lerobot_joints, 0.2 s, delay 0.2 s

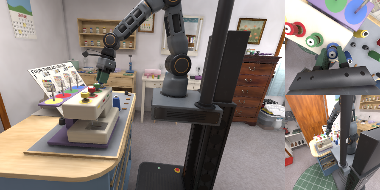R joints -14 8 127 17 30 -43, 438 100 244, 24 23 -94, 68 -73 0, 28. Torso joints 579. Base. Camera 179 744 406, 8 -94 -33, -99 -10 5
{"j1.pos": -14.1, "j2.pos": 7.9, "j3.pos": 126.9, "j4.pos": 16.7, "j5.pos": 29.8, "j6.pos": -42.6, "grip.pos": 30, "t1.pos": 578.6, "forward.pos": 0.0, "left.pos": 0.0, "turn_left.pos": 0.0}

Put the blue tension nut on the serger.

{"j1.pos": -14.1, "j2.pos": 8.0, "j3.pos": 126.9, "j4.pos": 16.7, "j5.pos": 29.8, "j6.pos": -42.7, "grip.pos": 44, "t1.pos": 578.5, "forward.pos": 0.0, "left.pos": 0.0, "turn_left.pos": 0.0}
